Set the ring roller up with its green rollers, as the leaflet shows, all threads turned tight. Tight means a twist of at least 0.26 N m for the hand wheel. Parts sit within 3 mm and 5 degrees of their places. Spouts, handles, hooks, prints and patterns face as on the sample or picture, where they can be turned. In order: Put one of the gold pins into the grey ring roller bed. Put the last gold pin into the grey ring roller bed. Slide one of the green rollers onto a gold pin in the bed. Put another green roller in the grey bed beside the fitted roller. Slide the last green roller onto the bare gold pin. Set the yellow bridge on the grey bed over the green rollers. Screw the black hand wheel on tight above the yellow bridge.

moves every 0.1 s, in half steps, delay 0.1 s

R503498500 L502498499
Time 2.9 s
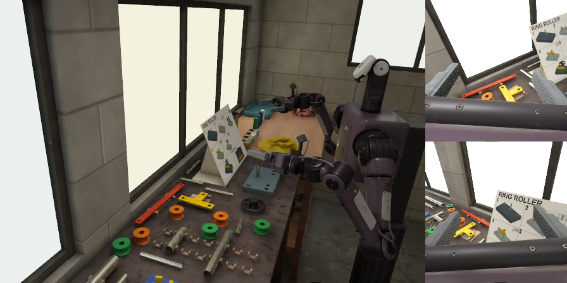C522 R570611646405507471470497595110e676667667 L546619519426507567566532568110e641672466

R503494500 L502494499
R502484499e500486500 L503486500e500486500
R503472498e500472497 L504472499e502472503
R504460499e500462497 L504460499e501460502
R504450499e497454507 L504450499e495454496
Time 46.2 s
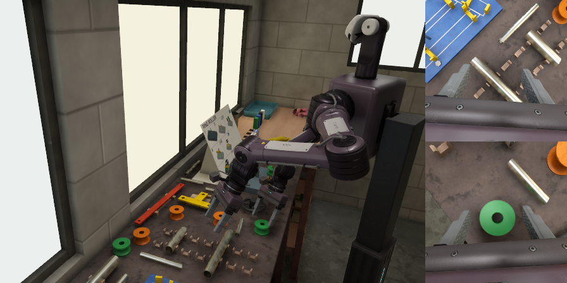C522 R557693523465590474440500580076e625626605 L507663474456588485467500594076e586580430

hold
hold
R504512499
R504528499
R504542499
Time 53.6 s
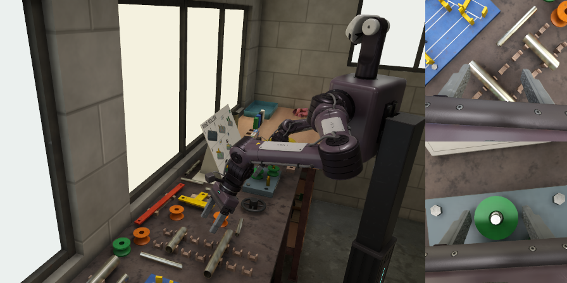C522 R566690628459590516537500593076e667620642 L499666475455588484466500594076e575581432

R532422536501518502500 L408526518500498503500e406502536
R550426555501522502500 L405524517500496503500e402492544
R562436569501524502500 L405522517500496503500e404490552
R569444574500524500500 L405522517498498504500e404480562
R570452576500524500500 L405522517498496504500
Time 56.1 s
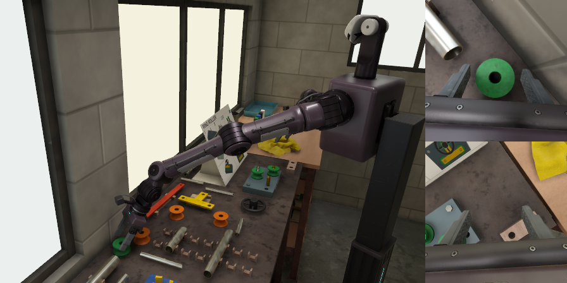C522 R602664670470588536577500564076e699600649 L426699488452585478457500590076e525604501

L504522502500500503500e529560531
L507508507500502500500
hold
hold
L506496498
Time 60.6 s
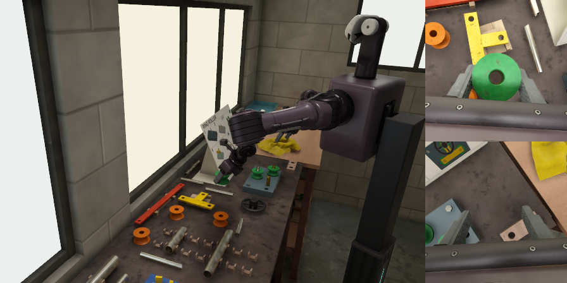C522 R602664671470588536577500564076e699600649 L521670565462585536569500573061e527579471

L589504565500530500500
L589504565500528500500
L591508564500528500500
L589506565500528500500
L589508565502528499500e491514596
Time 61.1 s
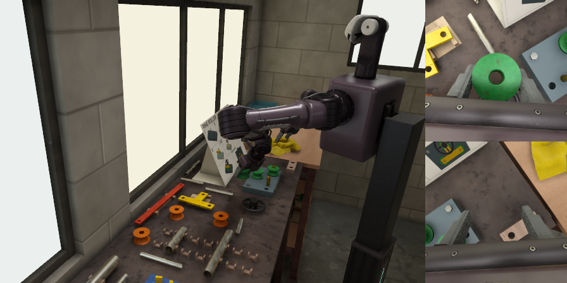C522 R602664671470588536577500564076e699600649 L545672583473585545586500551061e520583494

L589510565502528499500
L588512563500528500500
L588514560500528500500
L584516558503526500500
L579518554502526499500
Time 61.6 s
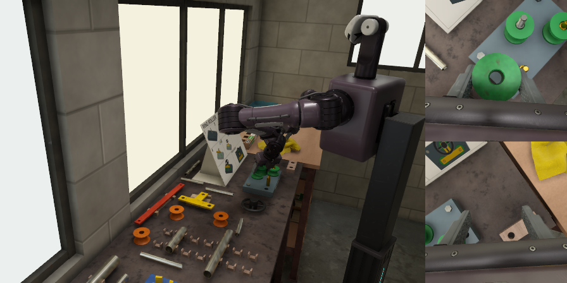C522 R603664671470588536577501564076e699600649 L569677601486585551596500527061e522589520

L559522539500520500500
L535522522500512500500e515510539
L515514507502506499500
hold
L498498494
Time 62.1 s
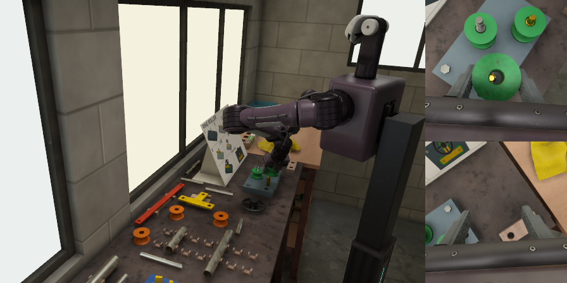C522 R603664671470588536577501564076e699600649 L578682608492585552599500516061e526592529

hold
hold
hold
L499496496
L497496495
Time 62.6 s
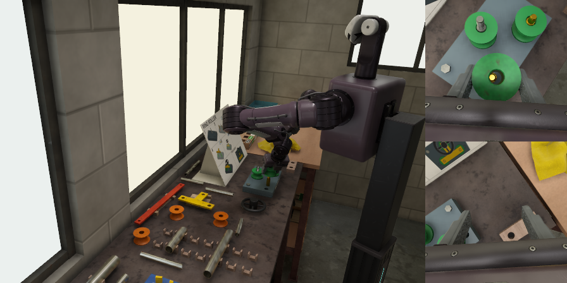C522 R603664671470588536577501564076e699600649 L578682608492585552599500517061e526592529

hold
hold
hold
hold
L498502497
L495504496
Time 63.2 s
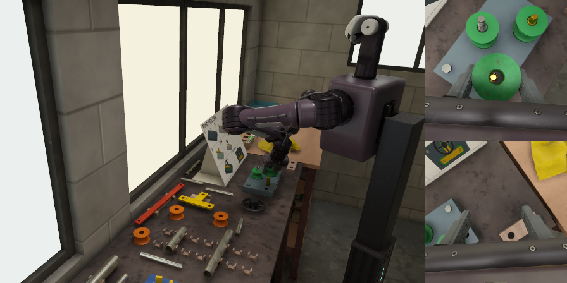C522 R603664671470588536577501564076e699600649 L577682608492585552599500517061e526592528

L497504495
L499502496
L500506497
L500514497
L502528496
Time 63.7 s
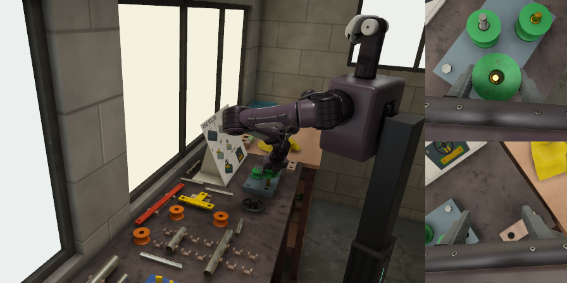C522 R603664671470588536577501564076e699600649 L577685608491585552599500517061e526593528

L502538496
L499544496501500502500
L498544494
L499530496
L500514497
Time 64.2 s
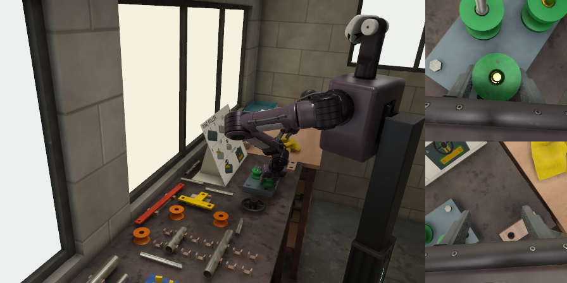C522 R603664671470588536577501564076e699600649 L577697608491585552599500516061e528598530

L500504497
hold
hold
L500500497500500500516
hold
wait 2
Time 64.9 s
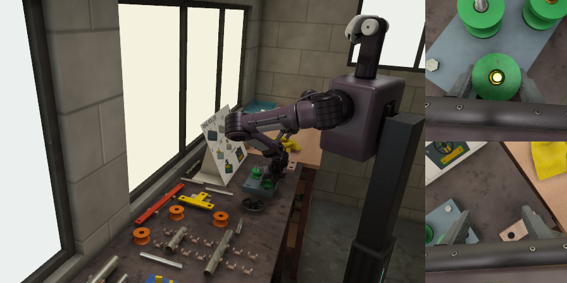C522 R603664671470588536577501564076e699600649 L577697608491585552599500517066e528598530

hold
L499500496
L499490496
L499472496
L498452497500502500500
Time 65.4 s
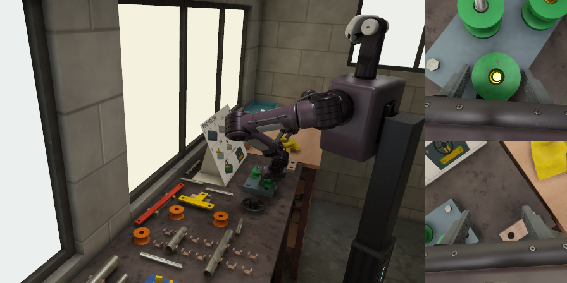C522 R603664671470588536577501564076e699600649 L577695608491585552599500516077e527597529

L495440496498504501500
L476436487496508501500
L447442473493512500500
L422454464493516500500e472436435
L410470458493518500500e479442427
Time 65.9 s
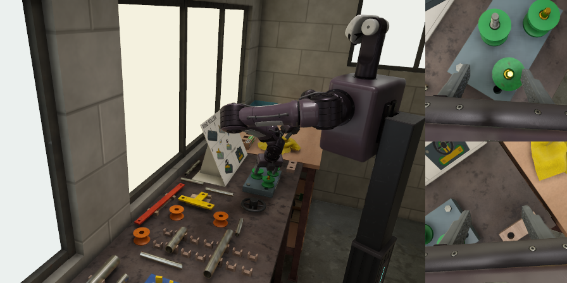C522 R603664671470588536577501564076e699600649 L566680603495587549600501507077e521585519

L406480456491520501500e484460421
L406488456491520501500e491468428
L406492456492518503500
L406496456492518503500
L404500457491518501500
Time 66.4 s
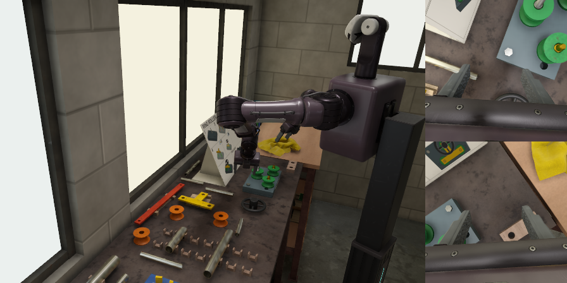C522 R603664671470588536577501564076e699600649 L540677591502590543599503489077e520576499

L404504457493518500500
L406510456491518501500
L406512456491518501500
L407516457491518501500
L407520457492518503500
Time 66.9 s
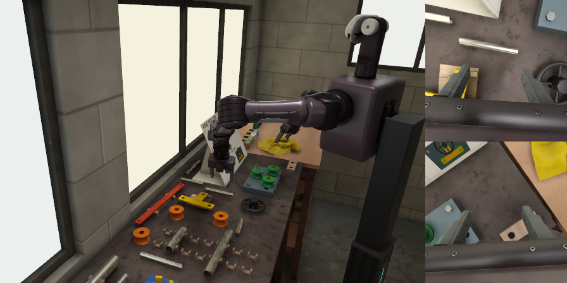C522 R602664671470588536577501564076e699600649 L514680580509594534596501472077e520574493

L414528460492518503500
L420538463491518501500
L441544471494514502500
L466540482497510502500e497530531
L486528490497506502500e500526522
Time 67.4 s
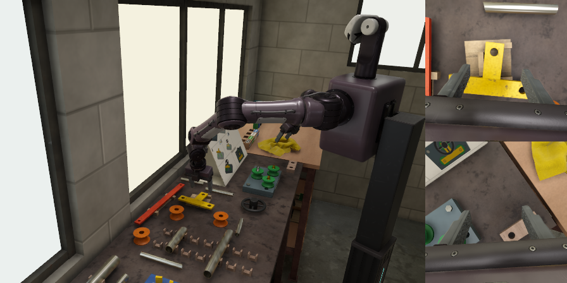C522 R602664671470588536577500564076e699600649 L495690572512595527591500458077e520578500

hold
hold
L503498498500500500500
hold
hold
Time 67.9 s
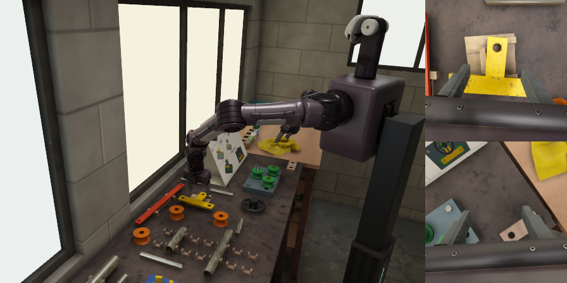C522 R603664671470588536577501564076e699600649 L494692571512596526590500457077e520580501

hold
L502508499500500500475
L502518499
L502528499
L502530499
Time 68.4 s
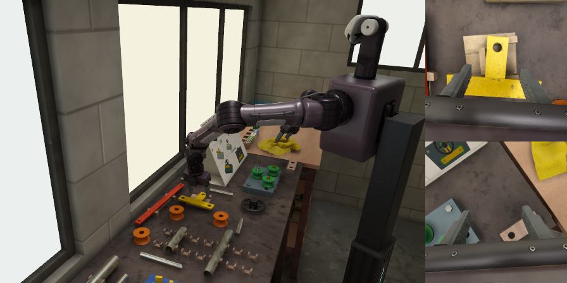C522 R602664671470588536577501564076e699600649 L494696571513596526590500457058e520582503

L503526498
L502520499
L502512499
hold
hold
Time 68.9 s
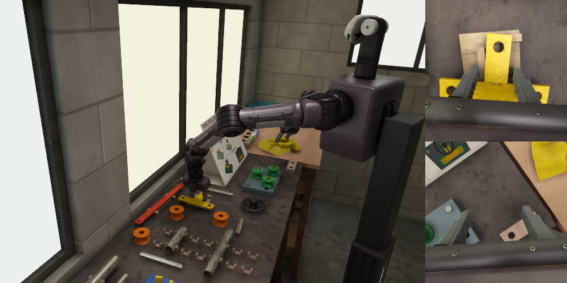C522 R602664671470588536577501564076e699600649 L494701571512596526590500457052e520585505

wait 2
L503498498500500500460
L503498498500500500460
L500498497500498500460
L500498497500498500460
L502498499501500502465
hold
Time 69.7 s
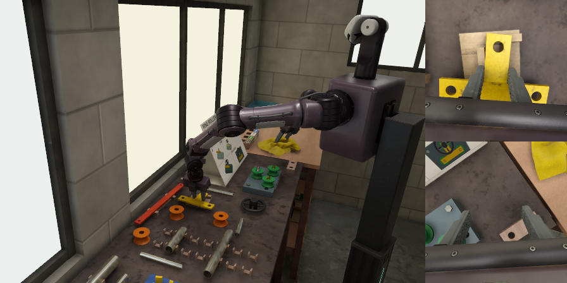C522 R602664671470588536577501564076e699600649 L494701571512596526590500457034e520585504

L504488499500500500500
L507472503500496500500
L518458512500486500500
L543454526500474500500
L558460535500466500500
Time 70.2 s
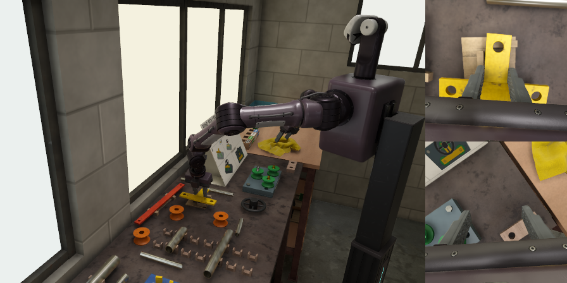C522 R602664671470588536577500564076e699600649 L498694574509596527595500467034e520581500

L565466540500464500500
L566472542500464500500
L566474542500464500500
L566476542500462500500
L566478542500462500500
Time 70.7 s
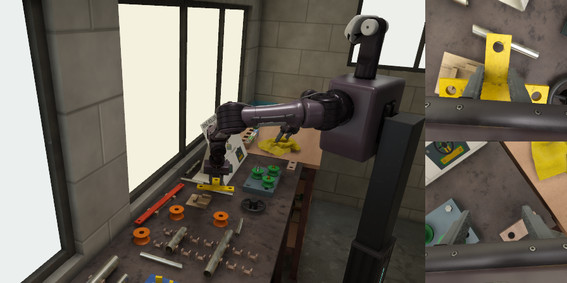C522 R602664671470588536577500564076e699600649 L516687586499596529600500502034e520582501

L566480542500464500500
L567480541500464500500e501504550
L566480539500464500500e503502557
L567480541502464499500
L569484540502462499500
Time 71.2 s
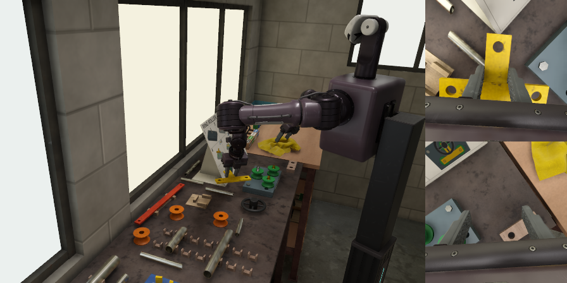C522 R603664671470588536577501564076e699600649 L534682597489596527593500536034e521584514

L566484539500462500500
L566484539500462500500
L566484539500462500500
L566486539500462500500
L568486538500464500500
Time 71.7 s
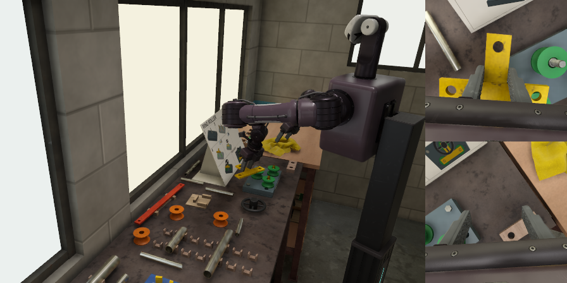C522 R603664671470588536577501564076e699600649 L551679609480596522575500567034e527588535

L570488537500464500500e550500589
L568490538500462500500e558482594
L568494538500462500500e564476589
L567498536500464500500e572476582
L555504530500468500500e568482567
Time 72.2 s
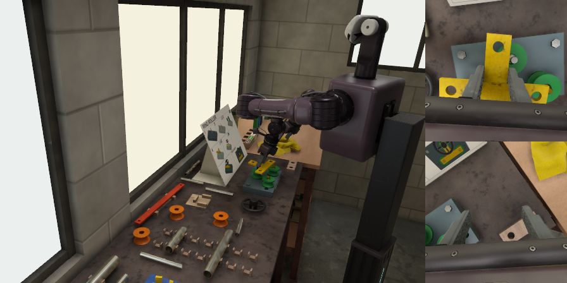C522 R603664671470588536577501564076e699600649 L570678620474596513548501588034e544585559

L538514520502476499500e555488547
L520514508502486499500e533494526
L506504501e515498511
Le504502502
hold
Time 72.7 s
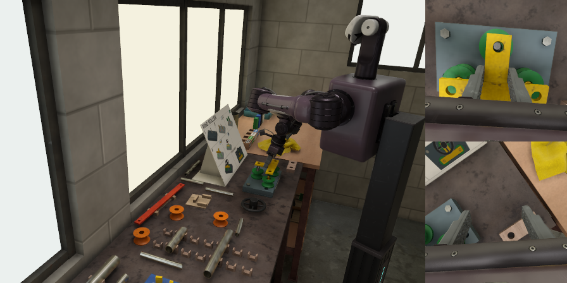C522 R602664671470588536577501564076e698600649 L576681624473596511537500593034e552583565

hold
hold
L500498497500498500500
L499502496
L499508496
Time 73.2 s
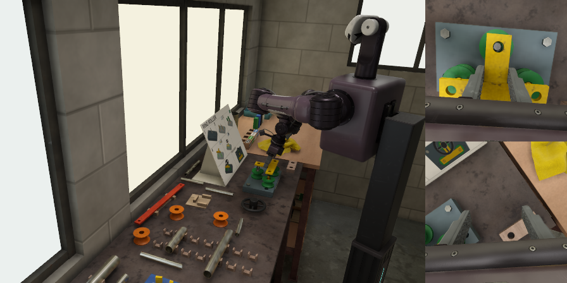C522 R603664671470588536577501564076e699600649 L575681624472596510536500593034e552584565

L499514496
L500524497
L500530497
L500524497
L500514497
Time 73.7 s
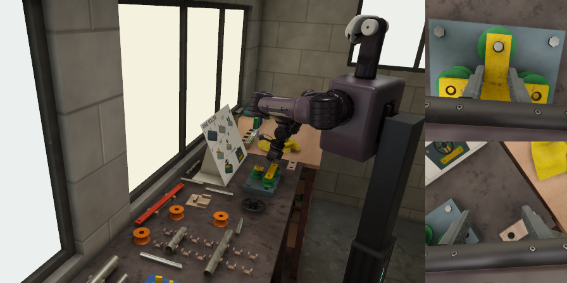C522 R603664671470588536577501564076e699600649 L575688624472596510536500593034e553588566

hold
hold
hold
L499502496500500500519
hold
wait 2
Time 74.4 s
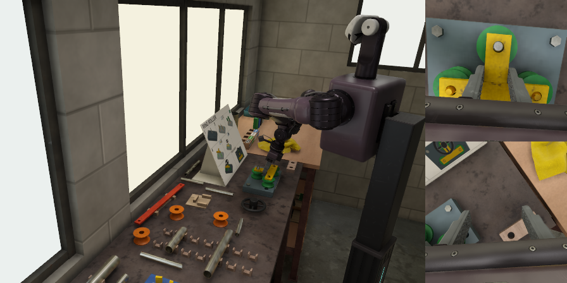C522 R603664671470588536577501564076e698600649 L575689624473596510536500593034e554588566

hold
hold
L502496496
L502482496
L500468493
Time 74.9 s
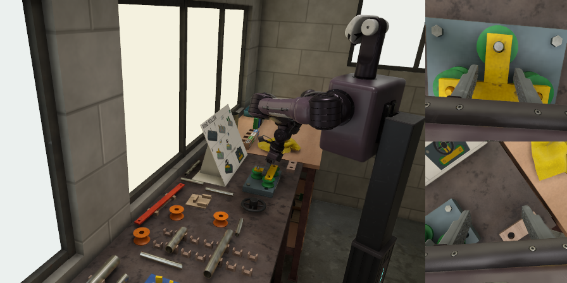C522 R603664671470588536577501564076e699600649 L575689624473596510536500593053e553588566

L491460472499492496500e474468487
L481462445499484491500e458458475
L472474422499480488500e439466455
L469490407499480488500e434488441
L467498404498478487500e435496431
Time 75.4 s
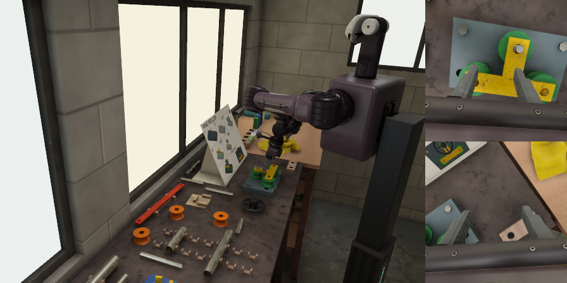C522 R603664671470588536577501564076e698601649 L571681611478597507525499597053e540580556

L467502404498478487500e439504423
L468508405498478487500e446508418
L471512406498478487500e448504412
L468516405498478487500
L469520407498478487500
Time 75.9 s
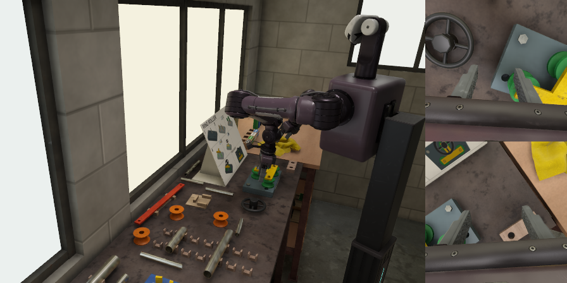C522 R603664671470588536577501564076e699600649 L562682586489599502504498600053e525581532

L471524413498478487500e472520400
L474528423498480490500
L481528445499486491500
L492524467499490496500
L498514487
